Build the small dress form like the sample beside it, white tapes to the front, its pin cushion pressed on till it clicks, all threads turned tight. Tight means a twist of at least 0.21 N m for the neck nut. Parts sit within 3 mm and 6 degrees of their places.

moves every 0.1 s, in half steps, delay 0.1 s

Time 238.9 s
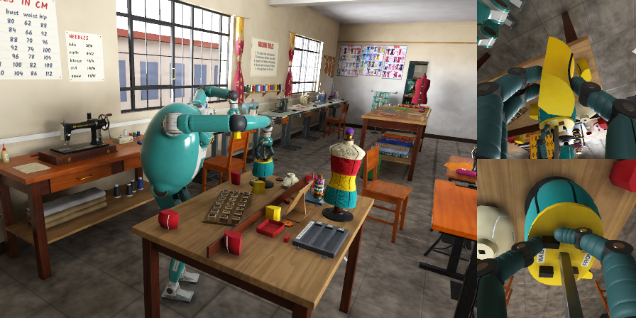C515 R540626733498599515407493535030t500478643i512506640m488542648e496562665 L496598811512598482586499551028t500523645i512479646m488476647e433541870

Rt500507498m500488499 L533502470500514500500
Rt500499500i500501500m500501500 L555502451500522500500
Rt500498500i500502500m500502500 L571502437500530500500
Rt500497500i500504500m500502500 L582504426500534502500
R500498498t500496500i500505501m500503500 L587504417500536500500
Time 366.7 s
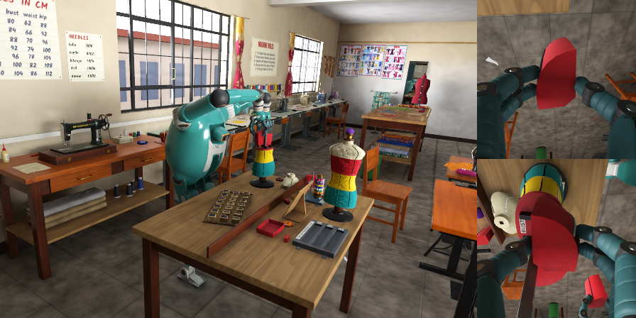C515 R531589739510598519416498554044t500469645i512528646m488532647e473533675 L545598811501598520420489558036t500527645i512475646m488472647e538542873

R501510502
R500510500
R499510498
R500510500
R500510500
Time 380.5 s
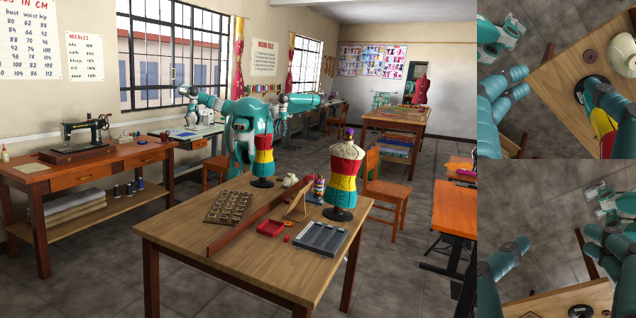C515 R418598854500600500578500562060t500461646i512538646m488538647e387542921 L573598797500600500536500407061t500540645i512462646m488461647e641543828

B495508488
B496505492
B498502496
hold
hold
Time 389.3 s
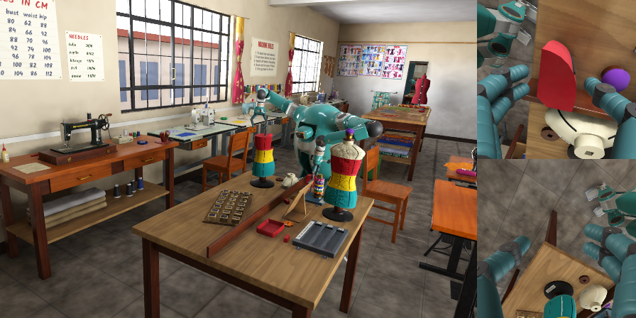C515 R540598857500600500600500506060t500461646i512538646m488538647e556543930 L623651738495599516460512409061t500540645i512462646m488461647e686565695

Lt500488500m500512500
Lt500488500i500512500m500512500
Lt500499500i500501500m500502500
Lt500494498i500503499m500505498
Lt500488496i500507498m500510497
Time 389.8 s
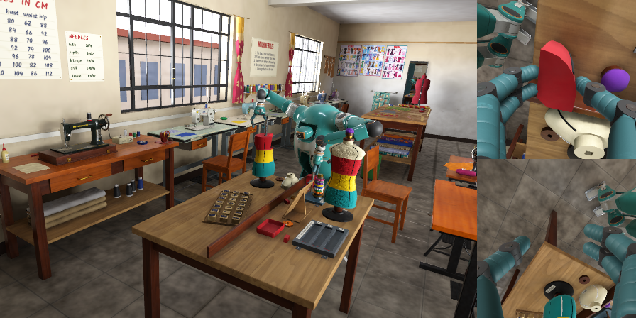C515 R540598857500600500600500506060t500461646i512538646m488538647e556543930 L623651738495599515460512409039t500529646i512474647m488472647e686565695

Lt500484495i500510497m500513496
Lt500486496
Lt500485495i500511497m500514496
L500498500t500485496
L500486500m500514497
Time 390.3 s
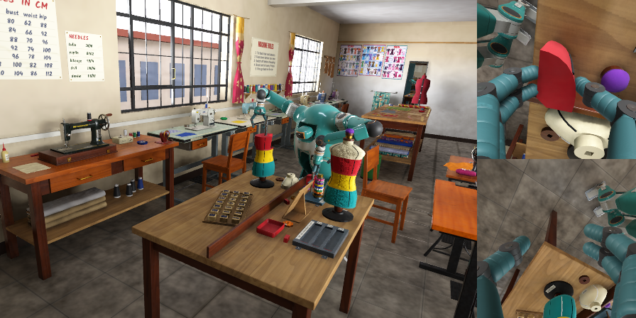C515 R540598857500600500600500506060t500461646i512538646m488538647e556543930 L623651738495599515460512409036t500527645i512475646m488472646e686565695

L500472500
L500458500
L500450500
L500456500
L502470501
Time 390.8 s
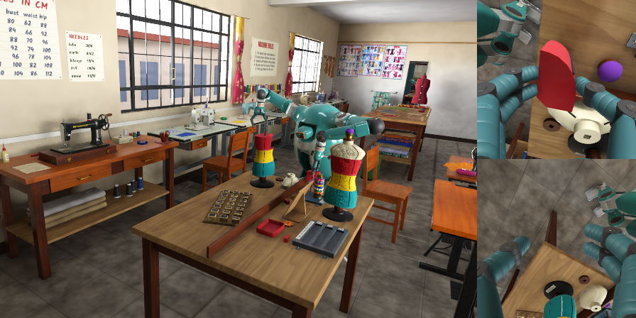C515 R540598857500600500600500506060t500461646i512538646m488538647e556542930 L623643738495599515460512409036t500527645i512475646m488473647e688561696

L502484501500502500500
L500494500
hold
hold
L501482503500494500500
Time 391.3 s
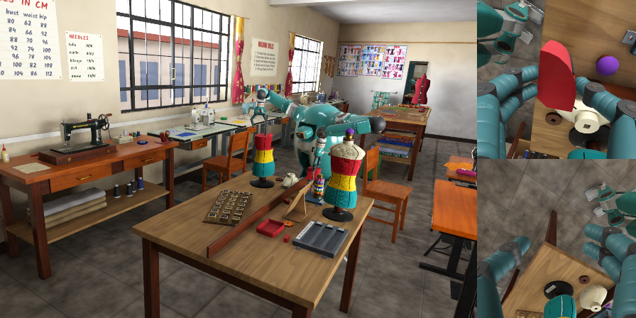C515 R540598857500600500600500506060t500461646i512538646m488538647e556543930 L623639738495599515459512409036t500527645i512475646m488473647e689559696

L498460506500490500500
L477440509500482500500
L452428511500470500500
L429420512500452500500
L419418513499436502500e427478497
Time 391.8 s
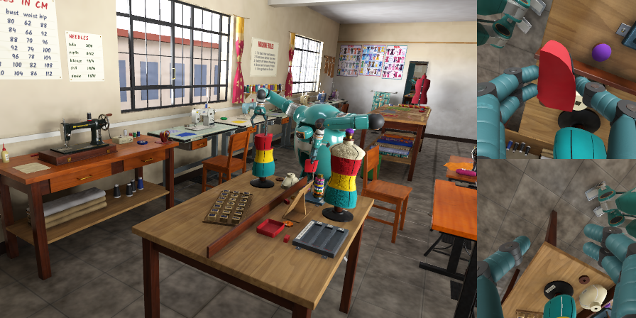C515 R540598857500600500600500506060t500461646i512538646m488538647e556542930 L616625740492599514477512403036t500527645i512475646m488473647e686555696

L416418514499434502500
L415418512499438502500
L413418514500440500500
L412418513500440500500
L411418515499432502500
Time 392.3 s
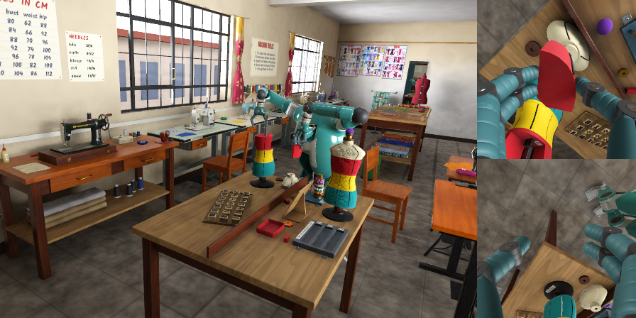C515 R540598857500600500600500506060t500461646i512538646m488538647e556542930 L593602744486599506535511407036t500527645i512475646m488473647e664549697

L412422513499428502500e411454536
L410428512499442502500e417454541
L411436510499458502500
L421460507499468502500
L431486502499474502500
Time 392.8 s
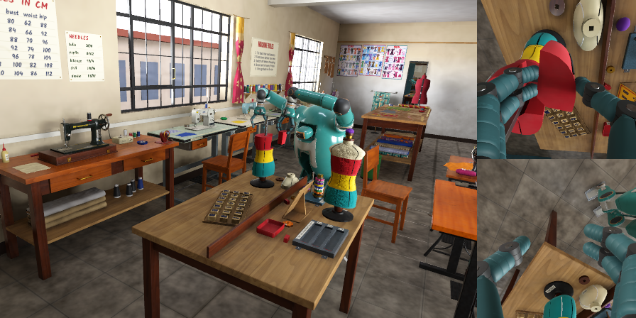C515 R540598857500600500600500506060t500461646i512538646m488538647e555543930 L568583746484599497577510437036t500527645i512475646m488473647e640539706

L448506499500486500500
L462512496
L479512498
hold
hold
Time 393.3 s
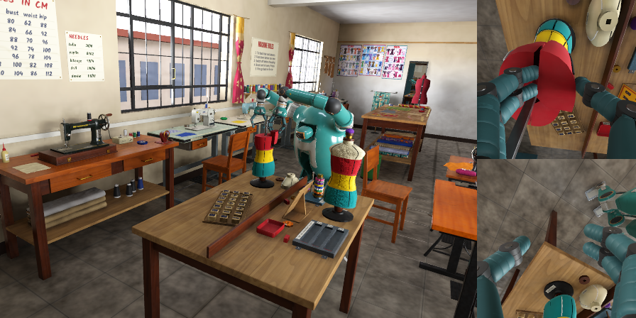C515 R540598857500600500600500506060t500461646i512538646m488538647e555543930 L557585746485599495582510444036t500527645i512475646m488473647e630539712

hold
hold
L497500498
L492502497
L491504496
L492504497501500503500
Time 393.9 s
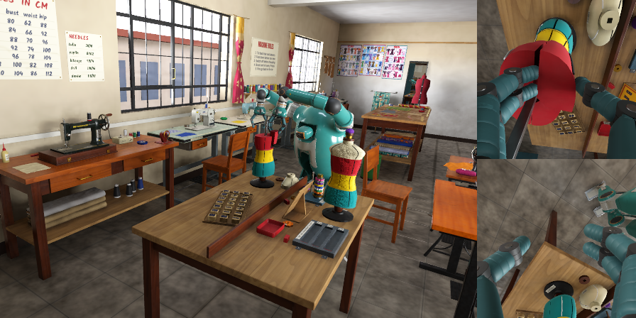C515 R540598857500600500600500506060t500461646i512538646m488538647e556543930 L557585746485599495582510444036t500527645i512475646m488473647e630539712

L492502497
L492502497
L491504499
L491504499
L492504497500502500500
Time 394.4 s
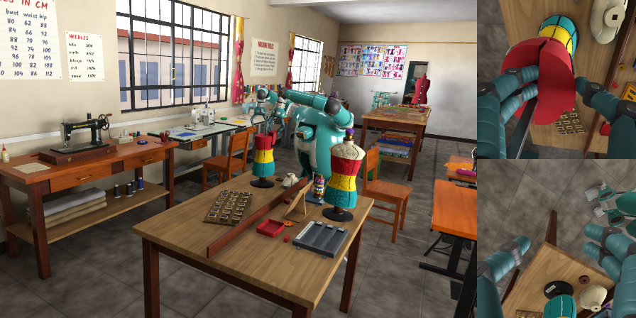C515 R540598857500600500600500506060t500461646i512538646m488538647e556543930 L554586745484599496582511444036t500527645i512475646m488473647e629540713

L494506498
L497508501
L500508500
hold
hold
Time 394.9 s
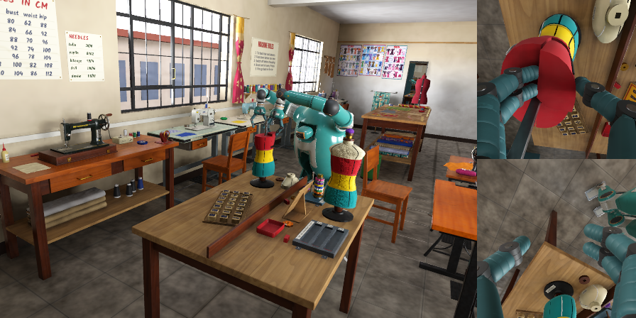C515 R540598857500600500600500506060t500461646i512538646m488538647e556543930 L553588745484599496581511443036t500527645i512475646m488473647e628541713

hold
L500500500t500492498i500505499m500507498
Lt500501500i500501500m500501500
Lt500501500i500498500m500498500
Lt500502500i500497500m500497500
Lt500503500i500496500m500496500
Lt500504500i500495500m500496500
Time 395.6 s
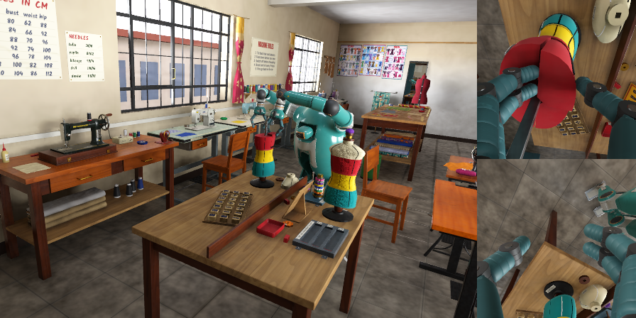C515 R540598857500600500600500506060t500461646i512538646m488538647e556543930 L553588745484599496581511443041t500530645i512473646m488471647e628541712

Li500495500
hold
Lt500501500
Li500499501
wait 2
L504480505
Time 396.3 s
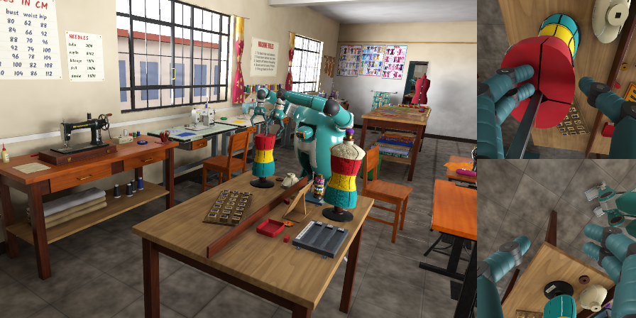C515 R540598857500600500600500506060t500461646i512538646m488538647e556543930 L553588745484599496581511443049t500534645i512467647m488467647e628541713

L512462508t500505500i500496500m500496500
L539464507498506499500t500509500i500492500m500492500e528474495
L568482502497514498500
L597498495494520498500
L612524491492524497500
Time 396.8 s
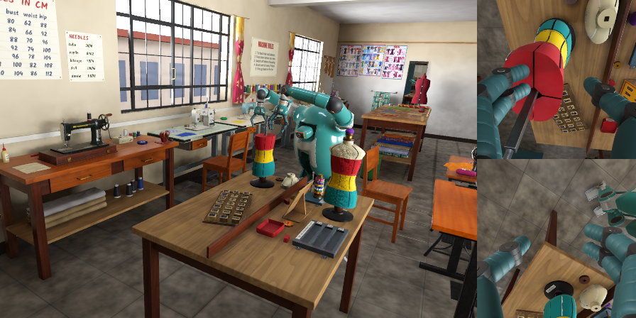C515 R540598857500600500600500506060t500461646i512538646m488538647e556542930 L561581746484599495578510439062t500541645i512461647m488461647e634537711

L602558489492526497500
L577590489494524498500i500499500m500499500
L551612489494522498500e543542471
L532620488494520498500
L521624487496518499500
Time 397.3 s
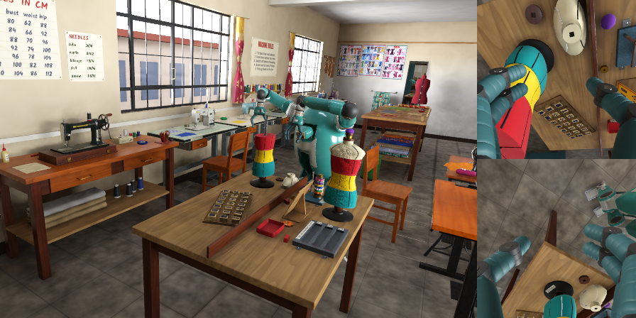C515 R540598857500600500600500506060t500461646i512538646m488538647e556542930 L585599743483598492563505422066t500542645i512459647m488459647e652544700

L513624487496516499500
L511616488496516499500
L508606491497514501500
L507580493497510501500e501536496
L505554496497506501500
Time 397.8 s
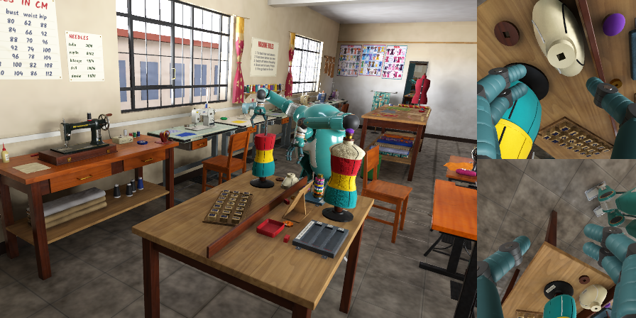C515 R540598857500600500600500506060t500461646i512538646m488538647e556542930 L589631740482598491550501413066t500542645i512459647m488459647e653560697

L501526498
hold
hold
hold
L498516496500502500500
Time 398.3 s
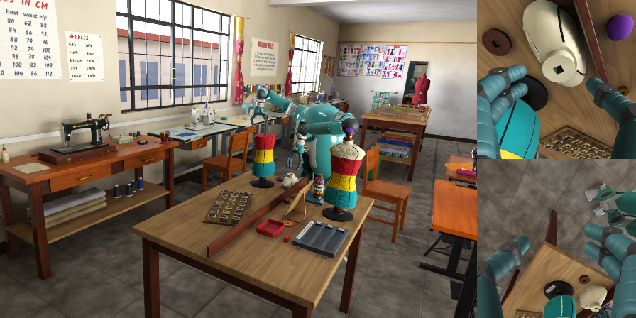C515 R540598857500600500600500506060t500461646i512538646m488538647e556542930 L589639740482598490548500412066t500542645i512459647m488459647e653563696

L494534491
L493542493500502500500
L492540494
L493536496
L493532496
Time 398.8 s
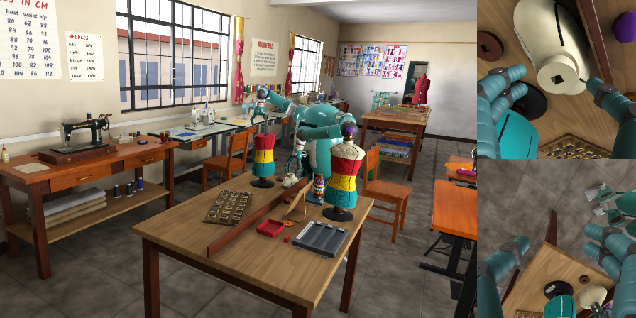C515 R540598857500600500600500506060t500461646i512538646m488538647e556542930 L588648738482598490546500411066t500542645i512459647m488459647e652568696

L497518498
L498506499
hold
Lt500491500i500508500m500508500
Lt500488500i500512500m500512500
Lt500488500i500512500m500512500
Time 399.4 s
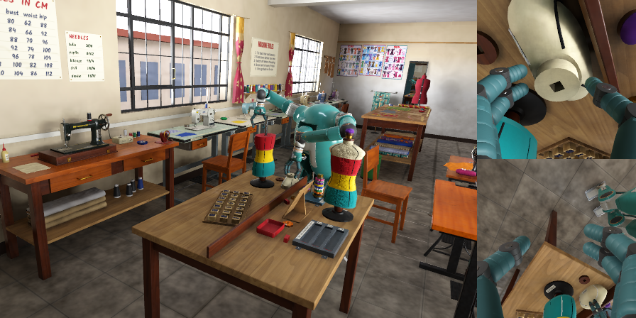C515 R540598857500600500600500506060t500461646i512538646m488538647e556542930 L587651738482598490546500411059t500539645i512462647m488462647e651571697

Lt500488500i500512500m500512500
Lt500498499i500502499m500501499
Lt500495498i500504498m500501499
Lt500490498i500509498m500505499
Lm500507499
L500492500t500489498m500507499
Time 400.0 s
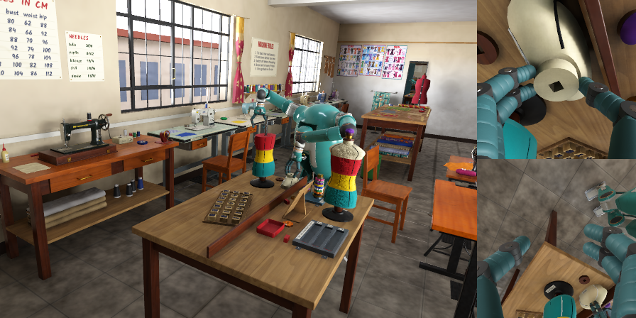C515 R540598857500600500600500506060t500461646i512538646m488538647e556542930 L587651738482598490546500411044t500531645i512470646m488471646e651571697

L500482500i500509499m500507499
L500466500t500488497i500509498m500509498
L500452500
L502448501t500487497i500510498m500510498
L499458502t500486496m500511497
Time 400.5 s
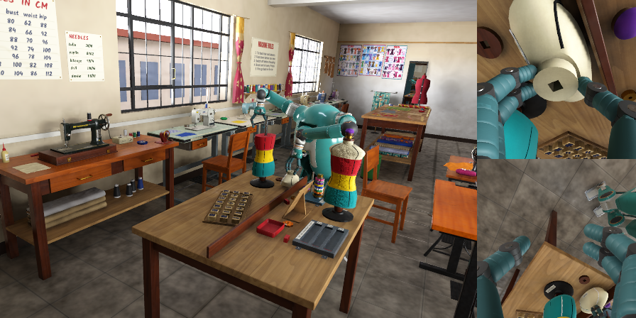C515 R540598857500600500600500506060t500461646i512538646m488538647e556542930 L587645737482598490546500411042t500530645i512471647m488471647e652567696

L500476500t500485496i500511497m500512497
hold
Lt500484495i500513497m500513497
Lt500483495
L502498501t500482495i500514497m500514497
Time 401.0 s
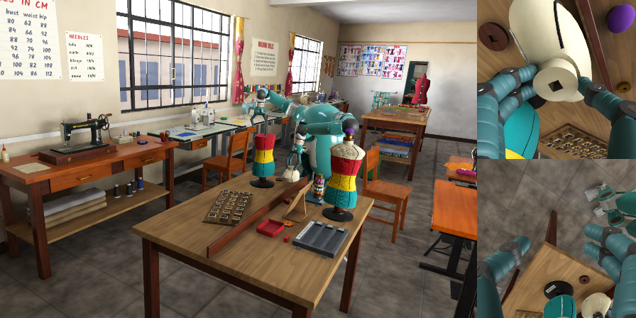C515 R540598857500600500600500506060t500461646i512538646m488538647e556542930 L587639738482598490546500411041t500530645i512471647m488471647e653564696

L502488501t500481494i500515496m500515496
L502468504e504476501
L506440506t500479494i500516496m500516496e509460501
L509412508e515448503
L511392509t500478493i500517495m500518495e518442505
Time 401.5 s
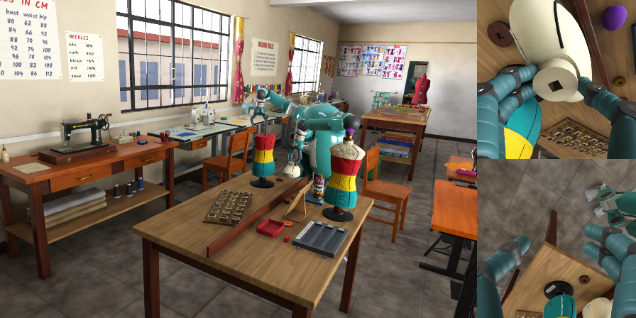C515 R540598857500600500600500506060t500461646i512538646m488538647e556542930 L588629738482598490547500411041t500529645i512471647m488471647e654560697

L511380509e519438508
L512376511t500477492i500519495m500519495e517440511
L511374512t500476491m500520494e515442513
L507372514e508444517
L501376520t500474491i500520494m500521494e494448520
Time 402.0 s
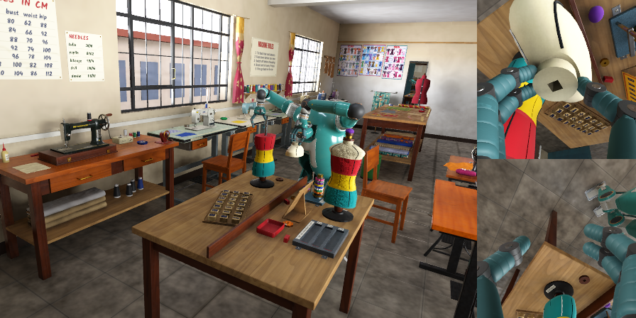C515 R540598857500600500600500506060t500461646i512538646m488538647e556542930 L591597741481598490547500411040t500529645i512471647m488471647e659544699

L488380528500502500500e478446526
L474386535t500473490i500522493m500522493
L461390544500502500500
L448398552501504498500
L435412560501506498500
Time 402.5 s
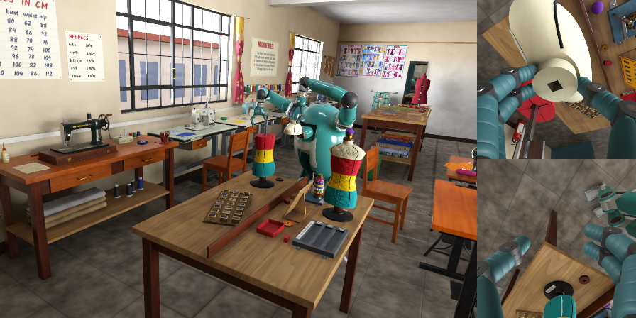C515 R540598857500600500600500506060t500461646i512538646m488538647e556542930 L585565751481598491545501411040t500529645i512471647m488471647e651530707

L425424565501506498500
L420432569500504500500e426454581
L416434571500504500500e438444596
L415436568502506501500e439454601
L410440562502506501500e435472608
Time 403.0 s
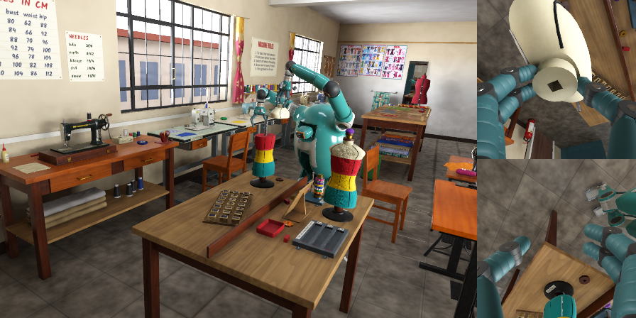C515 R540598857500600500600500506060t500461646i512538646m488538647e556542930 L564545769483598493540501408040t500529645i512471647m488471647e630517728

L415448544502506501500e446478606
L427460516502504501500e461486590
L435472493502504501500e463502576
L441482477e463514569
L451496448501504503500
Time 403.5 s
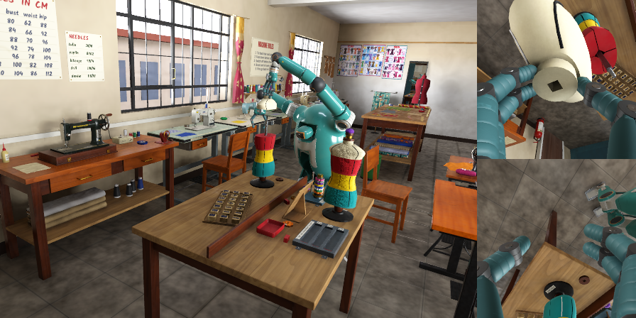C515 R540598857500600500600500506060t500461646i512538646m488538647e555543930 L543534775484599496535502407040t500529645i512471647m488471647e615513754

L464514421
L476514424500502500500
L486510449500502500500
L495504479
hold
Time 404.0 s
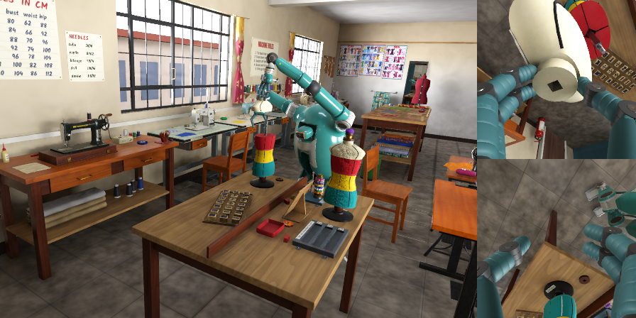C515 R540598857500600500600500506060t500461646i512538646m488538647e556543930 L536537760484599497533502406040t500529645i512471647m488471647e609518759

L500498500
hold
hold
L504502486
L512504472
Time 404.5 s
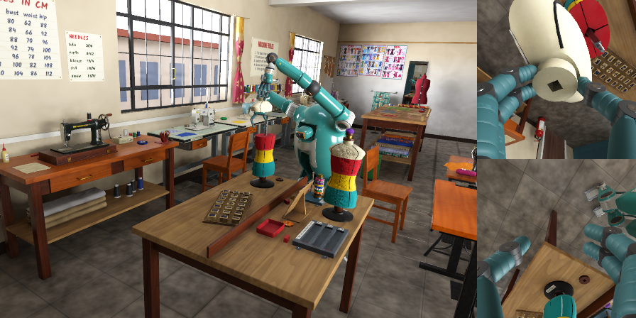C515 R540598857500600500600500506060t500461646i512538646m488538647e556543930 L536537760483599496533502406040t500529645i512471647m488471647e609518759

L518506455
L520508446
L522510442502500501500
L521510447e528500447
L517508456e523500462
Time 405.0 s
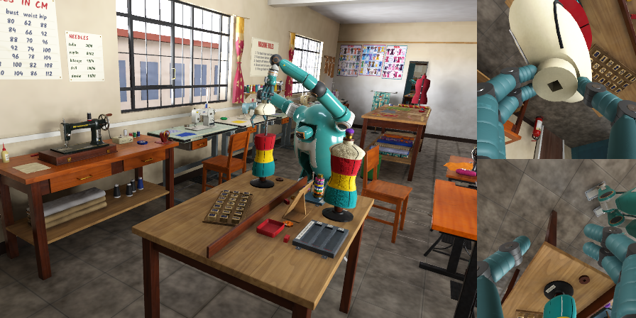C515 R540598857500600500600500506060t500461646i512538646m488538647e556543930 L541540746483598497533503406040t500529645i512471647m488471647e615519745

L511504469e515500478
L507504483
hold
hold
hold
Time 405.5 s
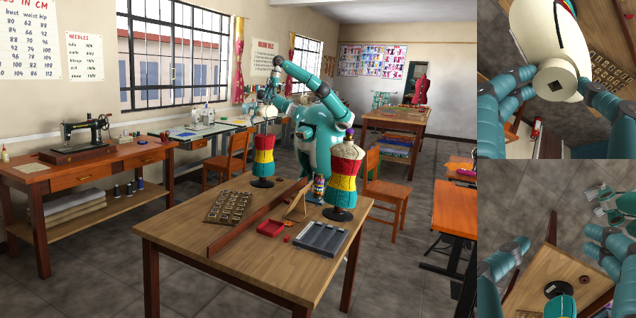C515 R540598857500600500600500506060t500461646i512538646m488538647e556543930 L543541740483598497533503406040t500529645i512471647m488471647e619519738

hold
L500504500
L500508500
L500510500
L500510500
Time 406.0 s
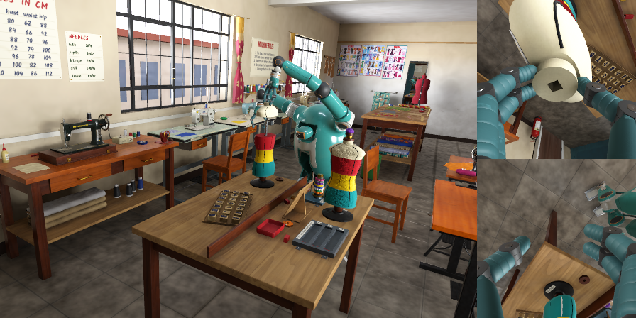C515 R540598857500600500600500506060t500461646i512538646m488538647e556543930 L543542741483598497533503406040t500529645i512471647m488471647e619519738

L500510500
L500510500
L500508500
L500508500500502500500
L502510501
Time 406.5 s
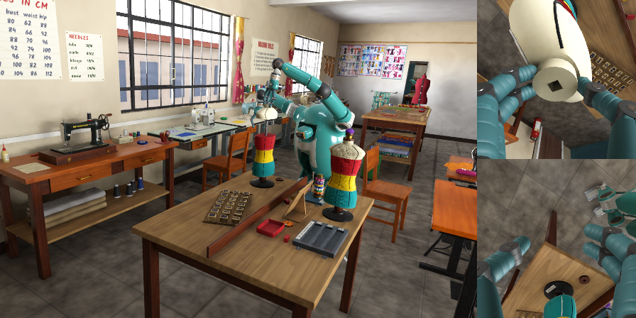C515 R540598857500600500600500506060t500461646i512538646m488538647e556543930 L543545741483598497533503406040t500529645i512471647m488471647e619520735

L502510501
L500510500
L500510500
L500510500
L500508500
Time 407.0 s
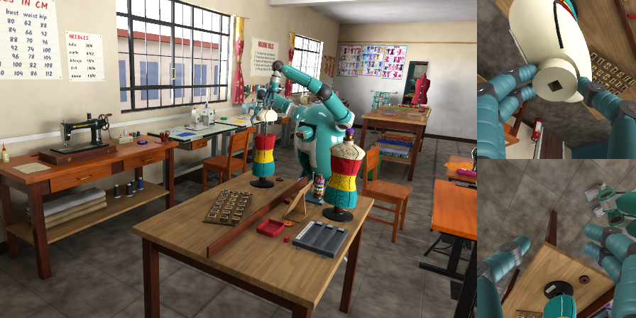C515 R540598857500600500600500506060t500461646i512538646m488538647e556543930 L543548741483598497532503405040t500529645i512471647m488471647e620521733

L500508500
L502508501
L502510501
L500510500501500498500
L500510500
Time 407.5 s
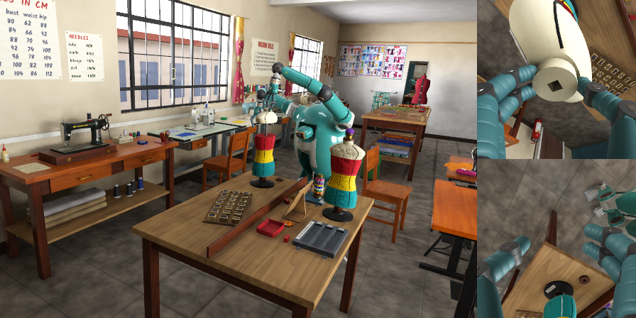C515 R540598857500600500600500506060t500461646i512538646m488538647e556543930 L543551741483598497532503405040t500529645i512471647m488471647e621523731

L499508502
L500504500
hold
hold
hold
L502506501
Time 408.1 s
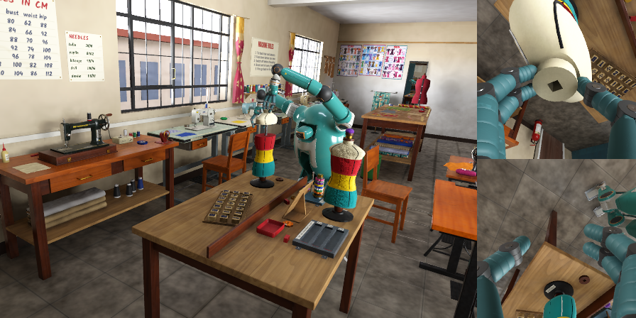C515 R540598857500600500600500506060t500461646i512538646m488538647e556543930 L543553741484599497532503405040t500529645i512471647m488471647e620524731

L502520501
L500530500
L498534499
L500534500
L500534500
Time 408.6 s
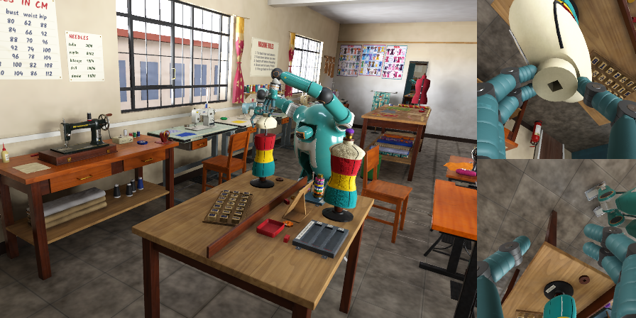C515 R540598857500600500600500506060t500461646i512538646m488538647e556543930 L543560741484599497532503405040t500529645i512471647m488471647e621526728

L500536500
L500536500
L500534500
L500532500
L500522500
